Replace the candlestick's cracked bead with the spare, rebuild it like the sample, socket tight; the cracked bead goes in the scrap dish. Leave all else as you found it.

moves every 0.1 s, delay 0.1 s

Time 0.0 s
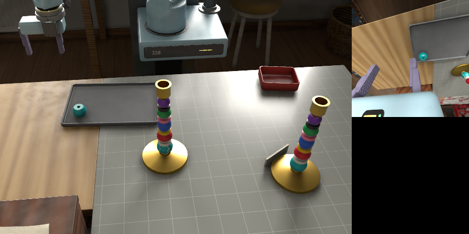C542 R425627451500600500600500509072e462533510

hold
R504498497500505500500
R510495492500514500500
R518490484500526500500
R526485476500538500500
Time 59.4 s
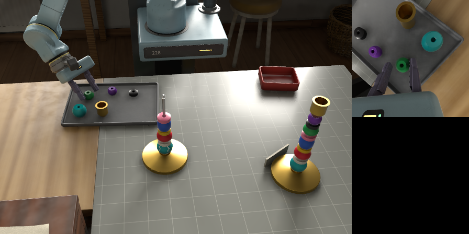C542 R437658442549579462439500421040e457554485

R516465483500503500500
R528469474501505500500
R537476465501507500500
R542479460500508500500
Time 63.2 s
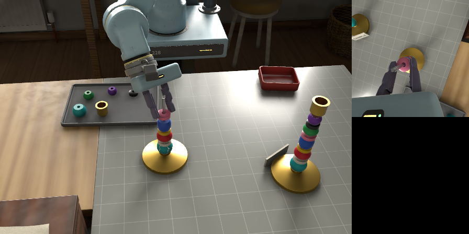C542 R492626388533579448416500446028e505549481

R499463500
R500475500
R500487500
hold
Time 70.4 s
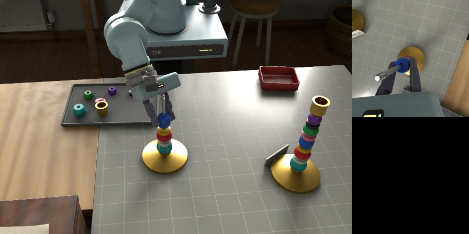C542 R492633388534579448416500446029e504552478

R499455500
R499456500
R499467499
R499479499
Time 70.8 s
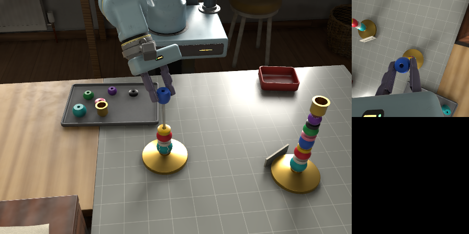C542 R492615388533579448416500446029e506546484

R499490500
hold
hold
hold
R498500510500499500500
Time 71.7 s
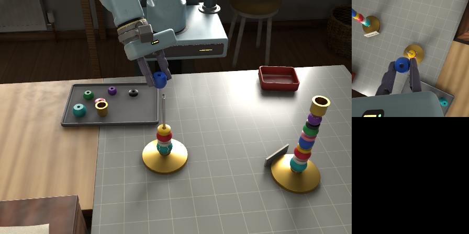C542 R490612397535579450418500442029e503540491

R486538552500490500500
R486542550501490500500
R486542550501490500500
R486542550501490500500
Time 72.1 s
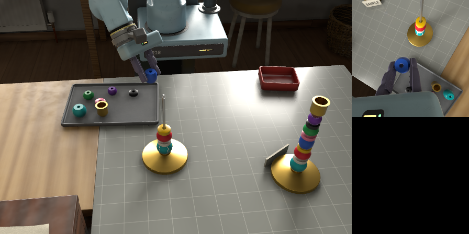C542 R484627420542579455428499431029e495535496

R487544548501491499500e481509489
R489547538500493499500
R493549525500495500500
R496541512
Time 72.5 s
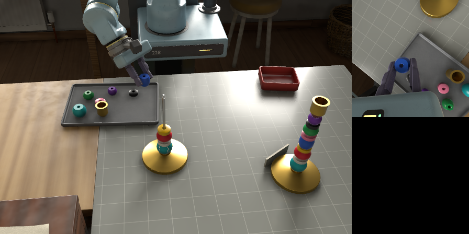C542 R479647440548578461437500422029e486539492

R499528504
R500516501
R500507500500500500511
hold
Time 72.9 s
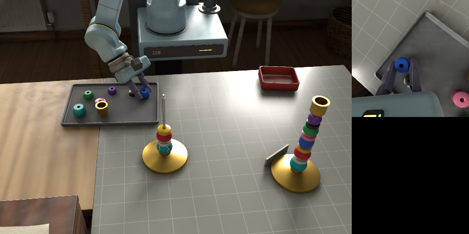C542 R478660443549579462439500421029e482547484

hold
R500500500
hold
hold
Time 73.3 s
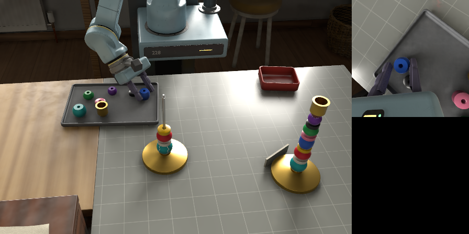C542 R478661443549578462439500421040e482547483

R499490499
R499479495
R502470485500502500500
R505466471500505500500
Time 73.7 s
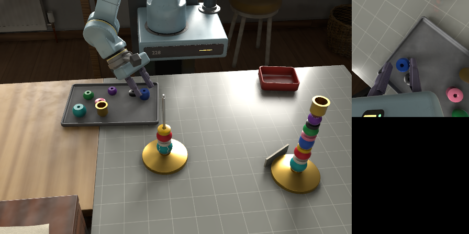C542 R477655441549578462439500421040e483544486

R510469456500509500500
R513476446500511501500
R514480440500512501500
R514480440500512500500
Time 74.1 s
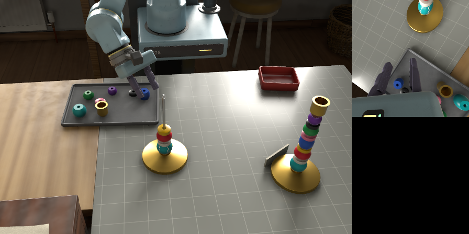C542 R482642421543579456429500430040e492541489

R513481441500512500500
R513482445499511500500
R510486457499509500500
R506491472499506500500
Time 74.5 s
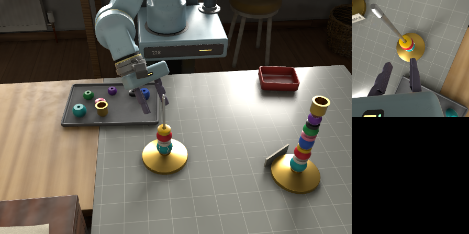C542 R487634397535579449418500443040e501547483

R502496487
R500499496500501500500
hold
hold
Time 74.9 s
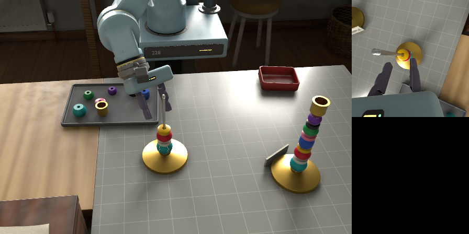C542 R488632392533579448416500446040e503550480

R504510495
R508517490
R509518489
R507513493
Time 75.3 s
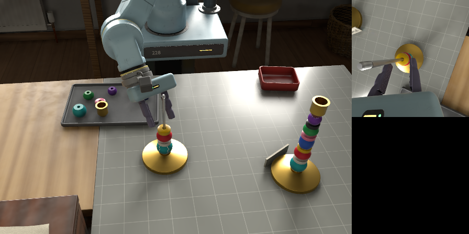C542 R490637389533579448416500446040e504552478

R505509497
R504504499
hold
hold
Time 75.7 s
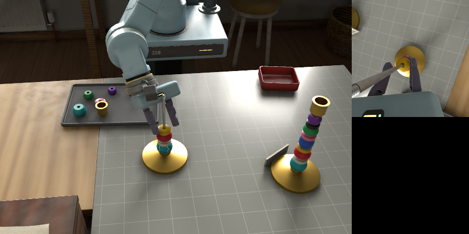C542 R492640388533579448416500446040e505555476

R499500500500500501460
hold
hold
R500500500
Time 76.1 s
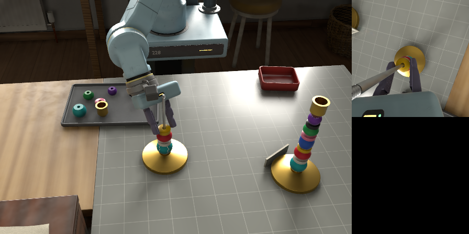C542 R492640388533579448416500446029e505555476

hold
hold
hold
hold
R499493499
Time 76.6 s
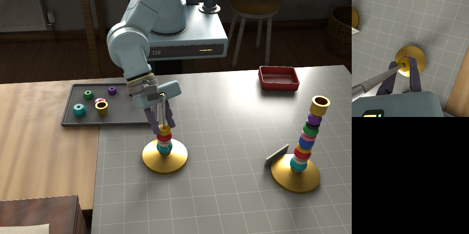C542 R493640388533579448416500446028e505555476

R499483499
R499468500
R499457500
R500451500
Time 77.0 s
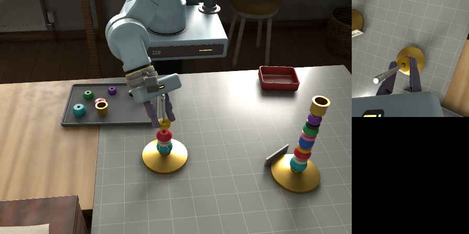C542 R493633388533579448416500446028e506552479

R500454500
R500465500
R500477500
R501490500
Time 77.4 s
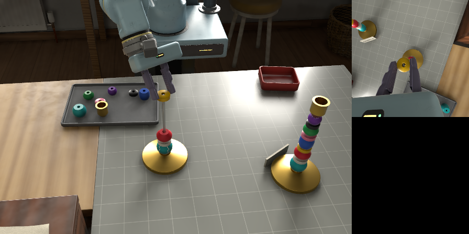C542 R492614388532579448416499446028e506545485

hold
R500500500
hold
R499500501
R495500507500499499500
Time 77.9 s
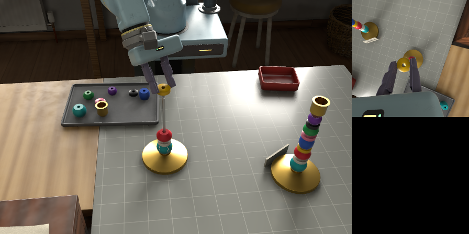C542 R493611388533579448416499446028e506545486

R489501515500497499500
R480504528500495500500e489488512
R473508538500493500500
R469516543500492500500
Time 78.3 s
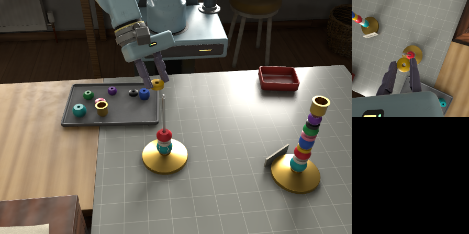C542 R488612395535579449418500443028e503541489

R468526543500491500500
R472534540501491500500
R475539537501492500500
R475542535500492500500
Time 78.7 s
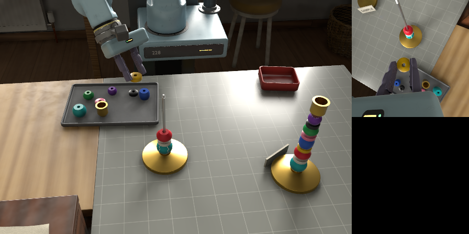C542 R475622413541579454426499433028e493537493

R475543535500492500500
R476543534501492500500
R477542532501492500500
R482541525500494499500
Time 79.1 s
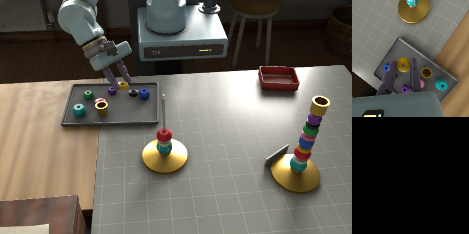C542 R465641429546579459434500425028e481542489

R488540518500496500500
R494532509
R498522503
R500512500500500500500
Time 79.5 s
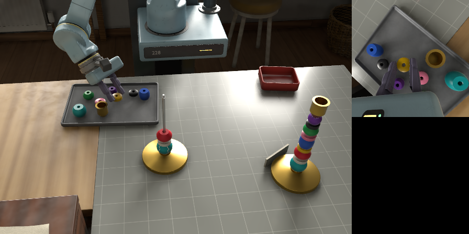C542 R459657437549579462439500421028e472550483

R500506499500500500511
R500503500
R500502500
hold
